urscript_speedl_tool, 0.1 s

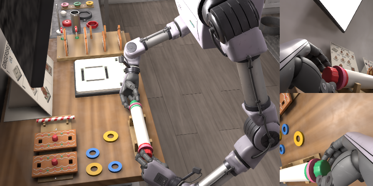R -22 1011 1245, 40 17 -90, -56 82 -10, 31, tips 16 24 124, 23 70 125, 5 70 126, -12 43 56, -28 40 51. L 28 1012 951, -34 27 90, 80 59 13, 31, tips 15 -25 124, 23 -71 125, 5 -71 125, -12 -43 56, -28 -40 50. Base. Camera 1926, 0 61 79, 100 0 0

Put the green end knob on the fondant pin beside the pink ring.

speedl(in_tool([0.000, 0.000, 0.000, -0.08, 0.03, -0.15]), a=5) # right
rq_move(213) # right
set_thumb([-0.009, -0.050, 0.015]) # right
set_index([0.005, 0.030, 0.005]) # right
set_middle([0.000, 0.015, 0.006]) # right
set_ring([0.000, 0.000, 0.000]) # right
set_little([0.000, 0.000, 0.000]) # right
speedl(in_tool([-0.004, -0.001, -0.003, -0.06, -0.03, -0.15]), a=5) # left
rq_move(214) # left
set_thumb([-0.003, 0.053, 0.015]) # left
set_index([0.000, -0.027, 0.009]) # left
set_middle([0.000, -0.025, 0.007]) # left
set_ring([0.000, 0.000, 0.000]) # left
set_little([0.000, 0.000, 0.000]) # left
set_base([0.000, 0.000, 0.00])
